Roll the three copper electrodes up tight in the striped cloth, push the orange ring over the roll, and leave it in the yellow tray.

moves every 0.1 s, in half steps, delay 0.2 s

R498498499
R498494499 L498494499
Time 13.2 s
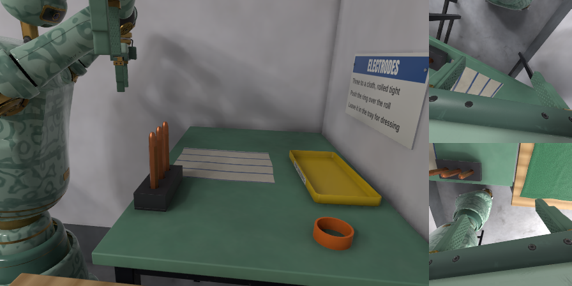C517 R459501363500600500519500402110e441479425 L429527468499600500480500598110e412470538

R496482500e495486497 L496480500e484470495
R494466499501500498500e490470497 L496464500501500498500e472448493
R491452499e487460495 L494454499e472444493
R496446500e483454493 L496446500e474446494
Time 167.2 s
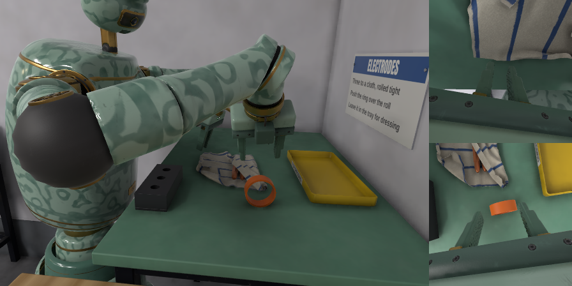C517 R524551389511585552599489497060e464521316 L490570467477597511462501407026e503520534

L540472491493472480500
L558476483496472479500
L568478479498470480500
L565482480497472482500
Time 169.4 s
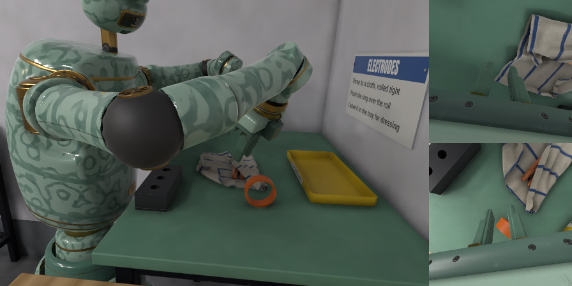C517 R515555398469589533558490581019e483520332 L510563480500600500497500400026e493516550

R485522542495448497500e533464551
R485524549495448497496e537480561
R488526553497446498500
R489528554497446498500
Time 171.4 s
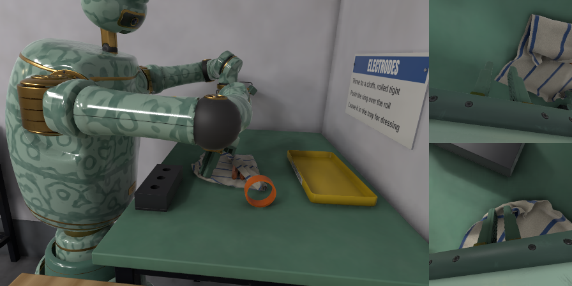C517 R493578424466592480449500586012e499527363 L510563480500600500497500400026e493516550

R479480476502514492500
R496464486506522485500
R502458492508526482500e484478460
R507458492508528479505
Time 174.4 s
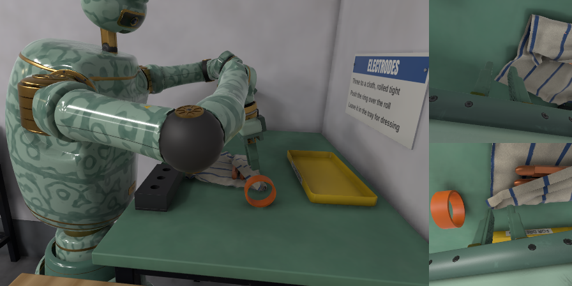C517 R526567414525597504486500599023e492529345 L510563480500600500497500400026e493516550

R507538500499472506500
R505534499500478504500
R501530498499488502500
R498524499
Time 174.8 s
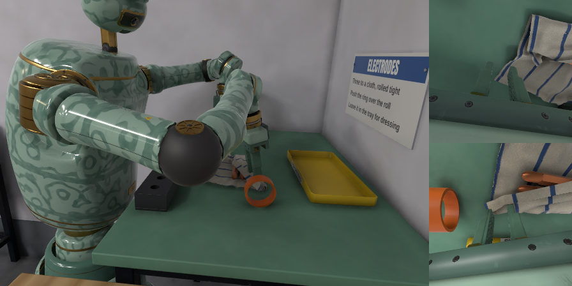C517 R528574414520598507468500595023e491537345 L510563480500600500497500400026e493516550

R499518502
R500512500500500500495
R498506499
hold
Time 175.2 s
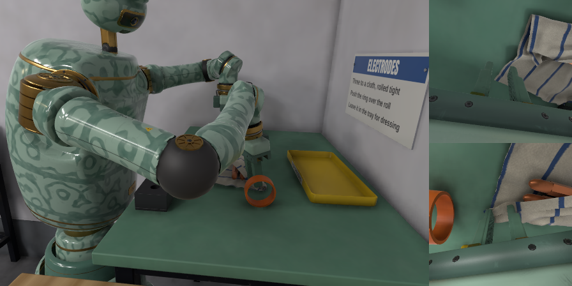C517 R528579414519598507465500594023e490539345 L510563480500600500497500400026e493516550

hold
hold
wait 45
R500500500500500500494
hold
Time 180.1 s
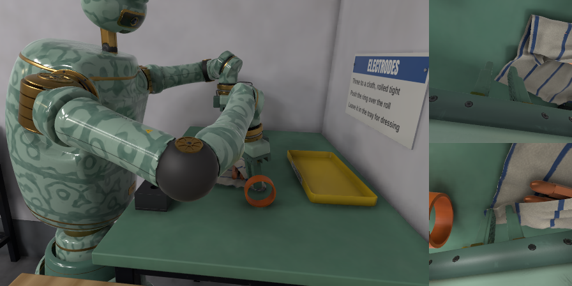C517 R528580414519598507465500594018e490540345 L510563480500600500497500400026e493516550

hold
hold
R497498501
hold
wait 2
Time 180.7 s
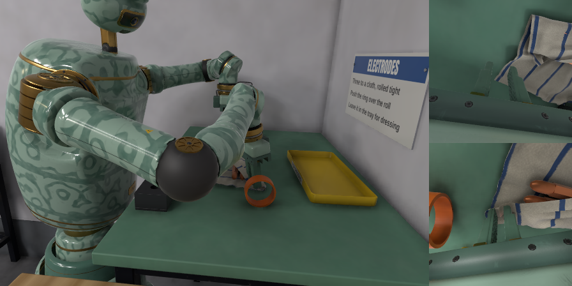C517 R528580414519598507465500594012e490540345 L510563480500600500497500400026e493516550

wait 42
R500500500500500500496
hold
R500498500501500498497
hold
hold
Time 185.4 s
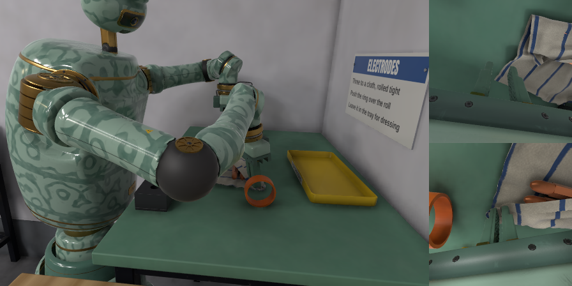C517 R528580414519598507465500594002e490540345 L510563480500600500497500400026e493516550

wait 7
R497500501
hold
hold
hold
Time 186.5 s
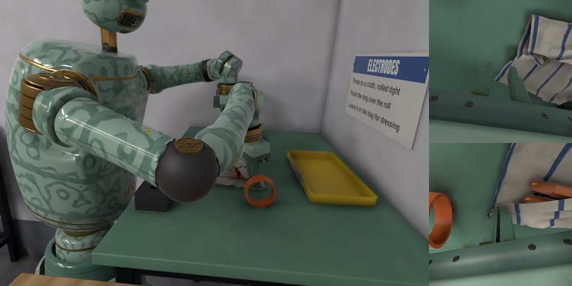C517 R528580414520598508465500594002e490540345 L510563480500600500497500400026e493516550

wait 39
R500496500
R498492499
R492476502
R485464505499504502500
R479470504500518504500
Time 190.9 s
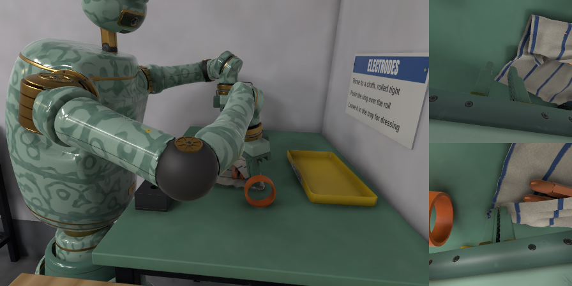C517 R527577414520598508465500594002e490538345 L510563480500600500497500400026e493516550

R475486504498532508500
R471492502497536510500
R471494502499534509500
R482496503499522506500
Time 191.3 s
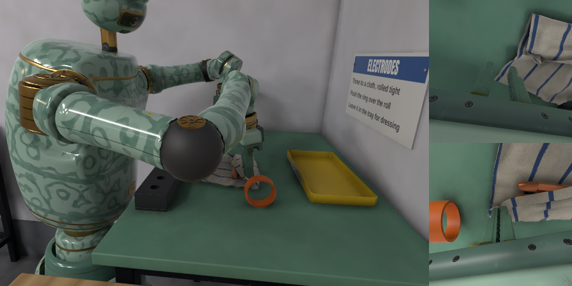C517 R522573415516599503485500599002e492530346 L510563480500600500497500400026e493516550

R493500500
hold
hold
R483502502501506505500
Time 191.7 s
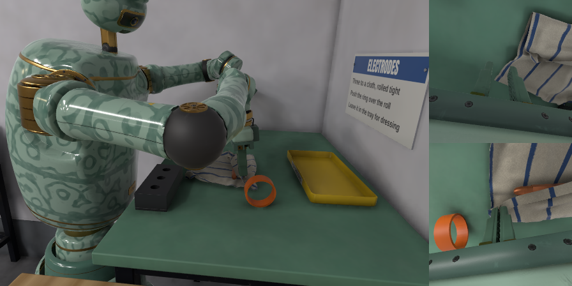C517 R520573416514599501494500600002e493528346 L510563480500600500497500400026e493516550

R468506502500514512500
R469510501499512513500
R474514501500508512500
R477518500500504512500
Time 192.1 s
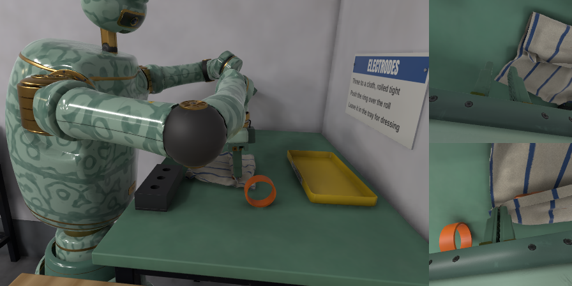C517 R515574416507600500501500600002e493527346 L510563480500600500497500400026e493516550

R479516500500500512509
R488510500
R494504499499500502511
R496500500500500500500
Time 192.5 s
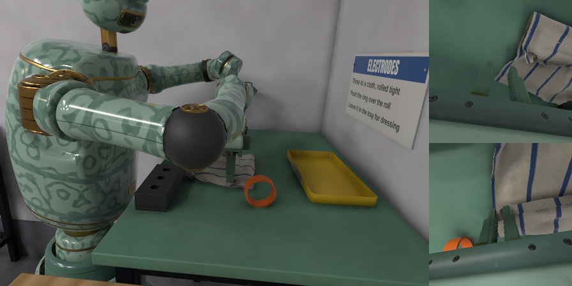C517 R511578416500600500503500600011e493529346 L510563480500600500497500400026e493516550

R496496500 L495500497500502500500
R491476499 L479506481501512503500
R483454502 L459512462500520504500
R470456512500506500500 L451514457500524504500
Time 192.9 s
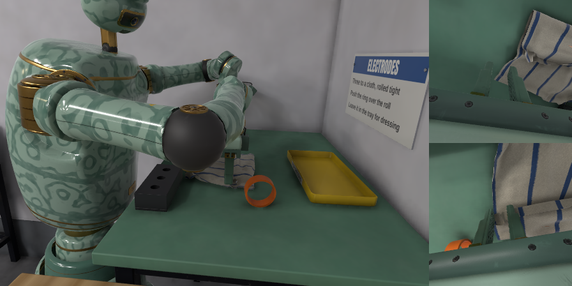C517 R510576416500600500503500600022e492527346 L508564478499600500493500400026e494516549

R457468526501512503503 L453514461501524503500
R449476535500516504500e511472525 L470508476501514503500
R443482539500516504500e513474533
R439484541500516504500e513474533
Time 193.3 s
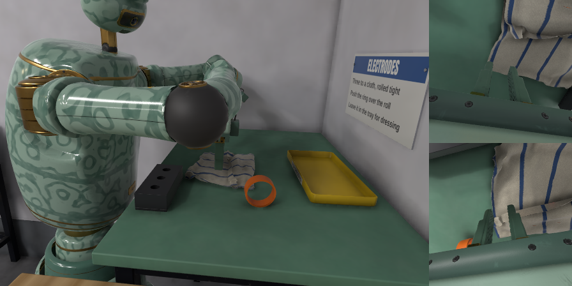C517 R501568421499600501511500599025e494519349 L499567470497600501478500402026e499517542

R446484538500516504500
R466490522501510503500
hold
hold
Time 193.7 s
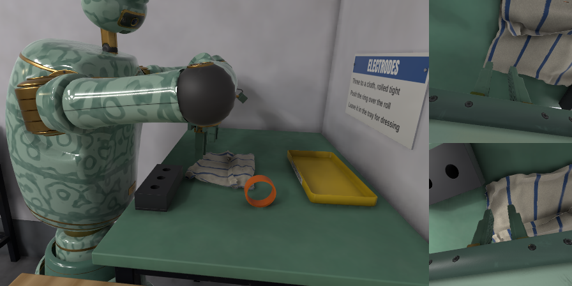C517 R491565428497600501522500598025e496514356 L499567471496600501478500402026e499517542

hold
R489520498 L478516499
R477542496 L457532498
R478550494 L457538498
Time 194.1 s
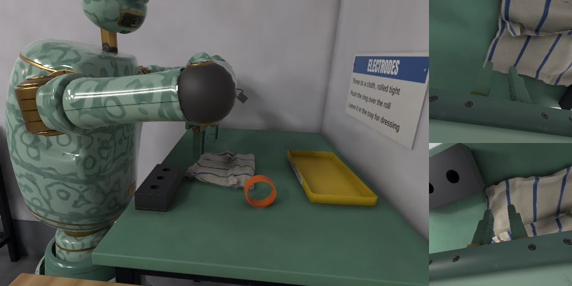C517 R490567428497600501522500598025e496515356 L497568470496600501478500402026e499518542

R486546496 L466538499
R494536499 L481536501
R498528499 L493532500
R500518500 L498522499
